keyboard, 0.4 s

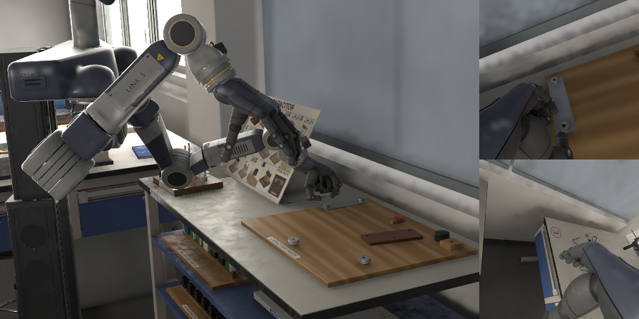R 20 292 1202, 0 100 0, 97 0 -24, 96, tips 15 -12 123, 21 106 124, 4 106 125, -13 107 122, -28 104 102. L 213 618 1970, 15 95 -27, -86 0 -50, 18, tips 17 -24 107, 17 -70 107, 6 -44 74, -10 -40 66, -21 -39 59. Base. Camera 651, -1 24 97, 100 5 0

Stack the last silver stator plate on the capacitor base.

L> d1 f19 s4 x1
